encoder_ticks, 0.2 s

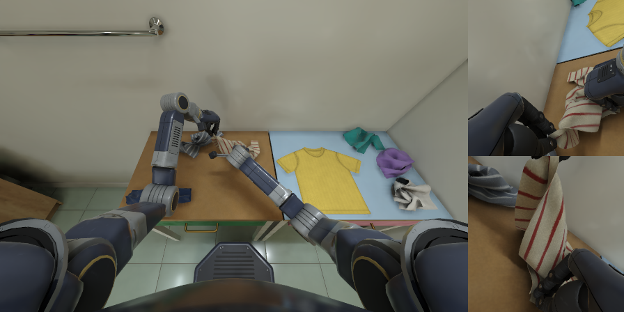R joints 2 29 -48 77 -9 -72 52, 537 -11 796, 2 0 -100, 100 -8 2, 0, tips 14 39 125, 23 46 124, 6 51 126, -10 43 56, -22 42 51. L joints 3 43 -10 75 29 -87 -39, 597 98 933, 4 3 -100, -64 77 0, 0, tips 16 -41 125, 24 -50 126, 6 -44 124, -10 -43 56, -22 -42 51. Torso joints 597. Base. Head 0 54. Camera 105 1 1448, 58 0 -81, 0 -100 0
2069,2373,1507,2925,1949,1229,2641,0,14,39,125,23,46,124,6,51,126,-10,43,56,-22,42,51,2081,2539,1939,2903,2382,1058,1609,0,16,-41,125,24,-50,126,6,-44,124,-10,-43,56,-22,-42,51,597,0,0,2048,2049,2668

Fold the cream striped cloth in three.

2082,2379,1486,2925,1957,1225,2648,0,16,49,121,23,44,124,5,45,123,-11,43,56,-22,42,51,2081,2540,1939,2902,2382,1057,1610,0,16,-53,120,22,-43,124,6,-42,123,-11,-43,56,-21,-41,51,596,0,0,2048,2047,2668
